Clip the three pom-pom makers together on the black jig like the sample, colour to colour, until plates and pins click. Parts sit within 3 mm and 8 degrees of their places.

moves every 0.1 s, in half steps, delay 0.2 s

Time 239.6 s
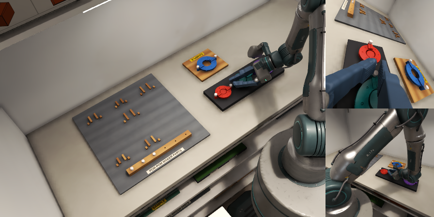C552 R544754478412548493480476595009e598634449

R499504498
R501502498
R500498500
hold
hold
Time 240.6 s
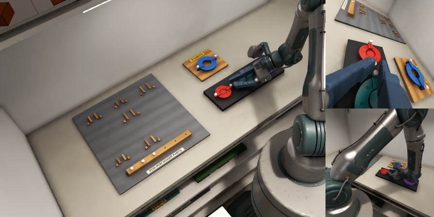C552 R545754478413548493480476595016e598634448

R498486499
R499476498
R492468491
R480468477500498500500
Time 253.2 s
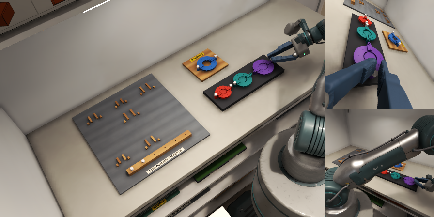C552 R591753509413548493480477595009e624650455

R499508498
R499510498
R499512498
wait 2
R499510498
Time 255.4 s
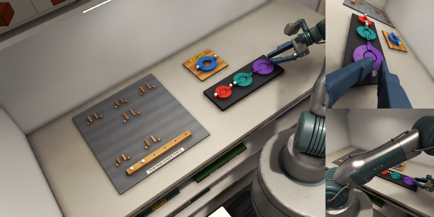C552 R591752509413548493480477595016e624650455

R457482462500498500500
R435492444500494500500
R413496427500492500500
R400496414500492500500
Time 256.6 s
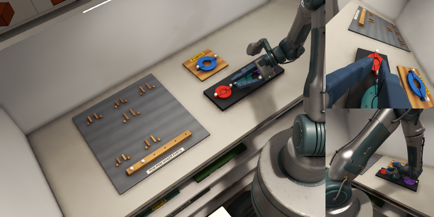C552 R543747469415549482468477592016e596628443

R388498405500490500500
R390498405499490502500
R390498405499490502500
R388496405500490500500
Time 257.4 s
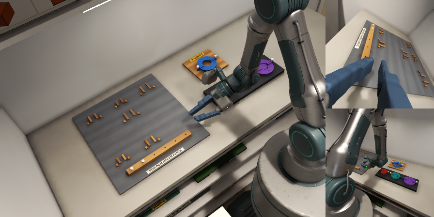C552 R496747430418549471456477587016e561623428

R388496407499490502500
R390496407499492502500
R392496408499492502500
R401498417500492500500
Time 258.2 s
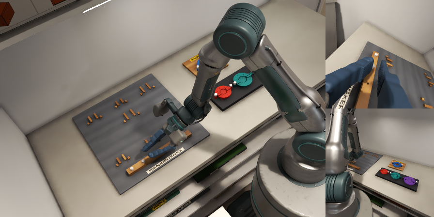C552 R453747393422549461446477581016e532626403

R495518494
R500510500
hold
R502498501
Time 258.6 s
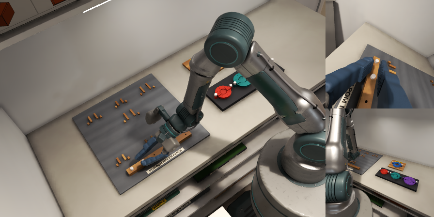C552 R447751388422549460444477580016e527630402

hold
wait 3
R504496501
hold
hold
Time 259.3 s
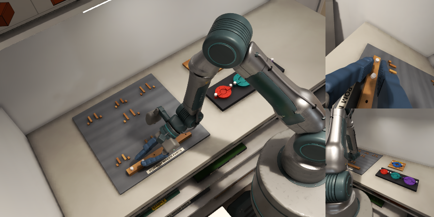C552 R447752389422548460444477580016e526631402

hold
R499502502
R496508505
R496510505
R499510502
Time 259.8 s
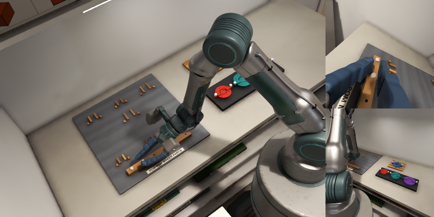C552 R447752389422548460444477580016e526631402

R502508499
R503508497
R503506497
R503504497
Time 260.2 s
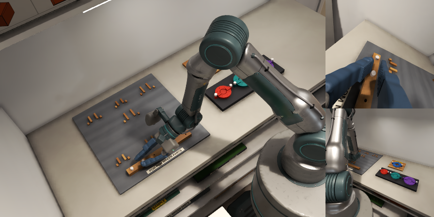C552 R447755390422548460444477580016e524633404

hold
hold
R504500501501500498492
hold
hold
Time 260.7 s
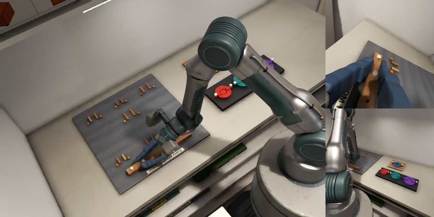C552 R447756389422548460444477580016e523634404

hold
R502500501
hold
R502500501502500501497
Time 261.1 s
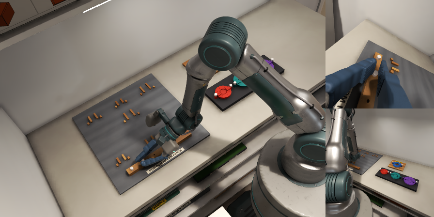C552 R447756389423549460444477580010e523634404

hold
hold
R502488501
R504474499
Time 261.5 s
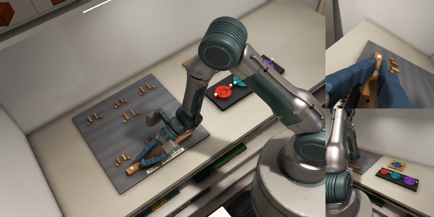C552 R447756389422549460444477580009e523634403

R504456501
R508448502
R519448514
R536454527
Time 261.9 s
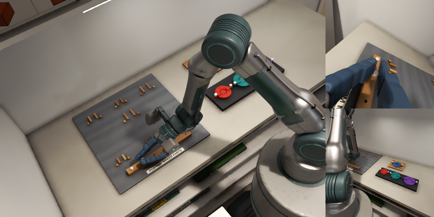C552 R447752389422549460444477580009e526631402

R561468549
R581482565
R596492578
R603496582
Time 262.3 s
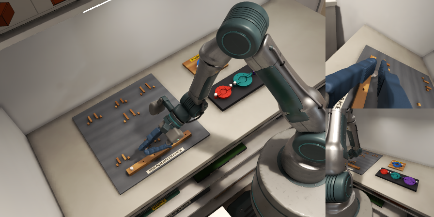C552 R454743395422549460444477580009e536623404

R607500583
R606498585
R608498588
R608498588500500500500
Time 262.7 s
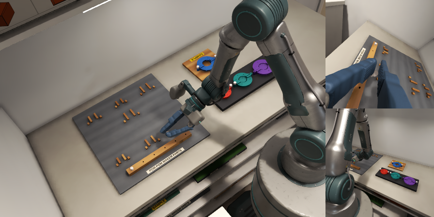C552 R475742412422549460444477580009e548621416

R606498585
R606500585
R606500587
R606500587
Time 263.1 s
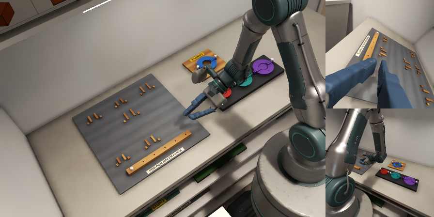C552 R497742430422549460445477580009e563622427

R606500587
R604498587500500500500
R604498587
R604500587
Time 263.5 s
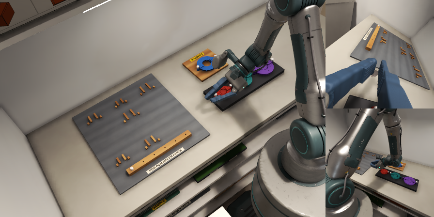C552 R519742449422549460445477580009e578624436

R606500585
R604500587
R604498587
R601500584
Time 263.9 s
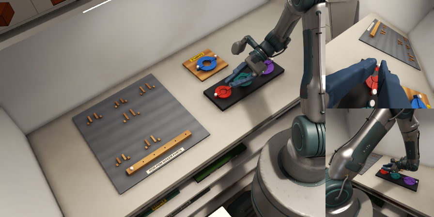C552 R541742467422548460445477580009e592629444

R589502574
R574504561
R549512539502500501500
R527518522
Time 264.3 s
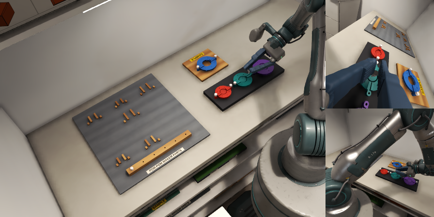C552 R562742485422549460445477580009e603637451

R510520509
R504516501
R501508498
R499502498
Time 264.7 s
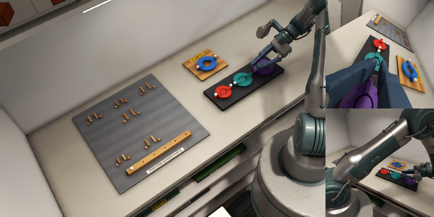C552 R570746491422549460445477580009e608643455

hold
hold
hold
hold
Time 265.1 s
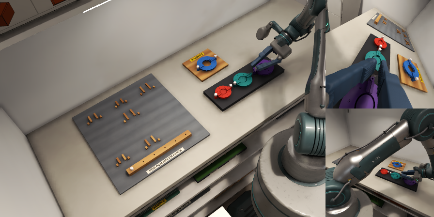C552 R570747491422549460445477580009e608644455

hold
hold
hold
R497498495
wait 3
R499500502
R500502506
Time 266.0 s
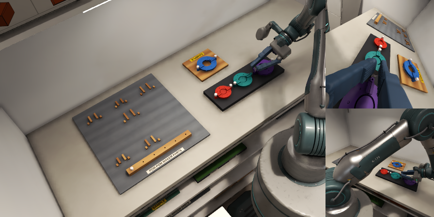C552 R569747491422549460445477580009e608644455

R500502506
R499502502
R498504499
R498504499
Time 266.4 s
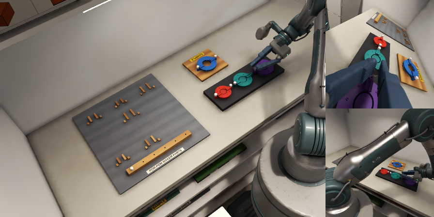C552 R569748492422549460445477580009e608645456

R501504498
R501502498
R501502498
R499502498
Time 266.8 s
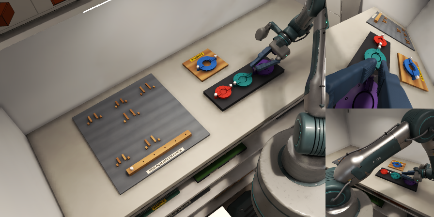C552 R569750493422549460445477580009e608646457

hold
R501502498
hold
hold
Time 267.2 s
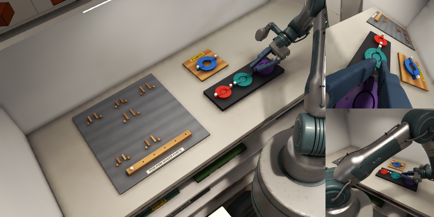C552 R569750493422549460445477580009e608647457

R501500496
hold
R501504496
R499504496
R499506498
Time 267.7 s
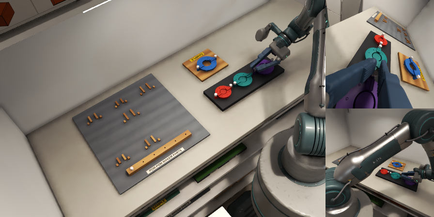C552 R569751493422549460445477580009e608647457

R499506498
R501506498
R501504498
R501504498
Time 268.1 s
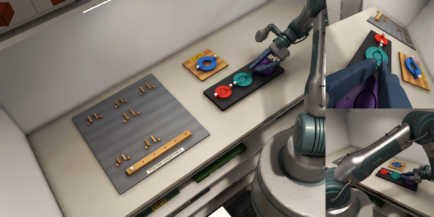C552 R569752493422549460445476580009e608648458

hold
hold
hold
R499504498
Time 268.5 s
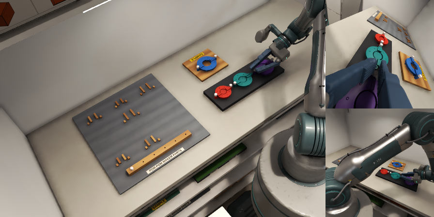C552 R569752493422548460445476580009e608648458

R499508498
R499510498
R499510498
R499510498
R499512498
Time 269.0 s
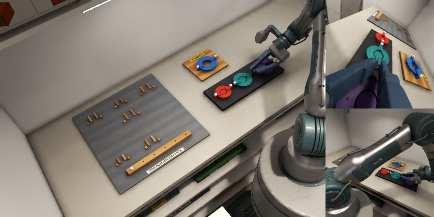C552 R569753492422548460445476580009e608649459

hold
hold
R499508498
R499504498
R501502498
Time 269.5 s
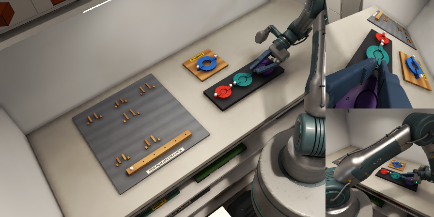C552 R569754492422548460445476580009e608649459

R500498500
hold
hold
hold
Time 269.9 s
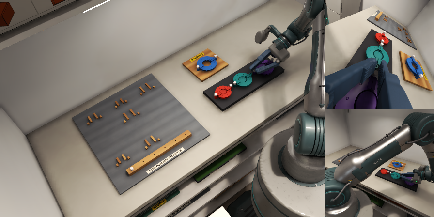C552 R569753493422549460445477580009e608649459

R501498498500500500506
hold
hold
hold
R499492498
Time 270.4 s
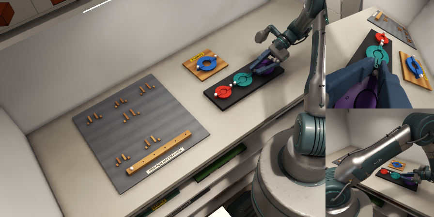C552 R569754493422548460445477580015e608649459

R499482498
R495472494
R490466491
R475472478
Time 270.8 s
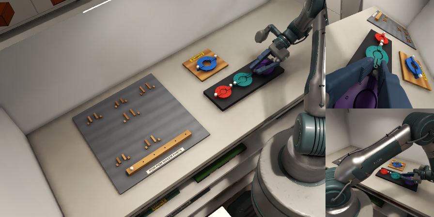C552 R569752493422548460445477580015e608648458

R455482460
R432492440
R412496424
R398498414
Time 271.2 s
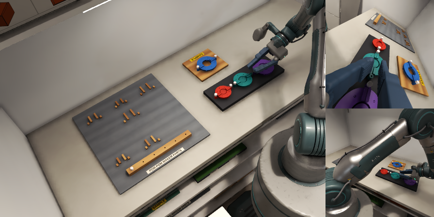C552 R564747489422549460445477580015e605642455

R392498408
R392496406
R392496406
R392498406
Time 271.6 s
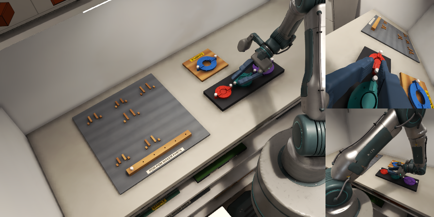C552 R544747472422548460445477580015e593634449

R392498406
R392498406500500500500
R390498407
R390498407
